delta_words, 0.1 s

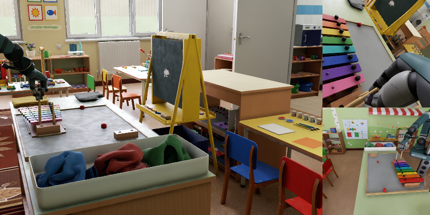R -542 343 1538, 0 100 -1, 56 0 83, 0, tips 15 37 124, 16 56 126, 7 44 67. Base. Camera 534, 0 25 97, 100 0 0

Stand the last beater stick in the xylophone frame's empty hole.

R away 1 tipaway 0t501504499i501494498m500500501 B500500500
